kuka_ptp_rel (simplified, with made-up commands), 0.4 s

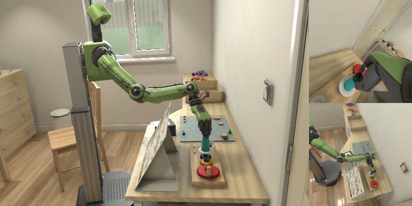R joints 39 44 54 -80 61, 526 -648 173, 2 -4 -100, 9 -100 4, 18, tips 13 23 125, 17 68 125, 6 45 69, -11 41 61. Torso joints 744. Base. Camera 119 -1747 737, 14 94 -32, 98 -17 -6

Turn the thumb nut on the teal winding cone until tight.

GRIP(2.5)
SET_thumb({thumb_x -8.7, thumb_y 12.0, thumb_z 1.0})
SET_index({index_x 8.4, index_y -11.5, index_z -0.1})
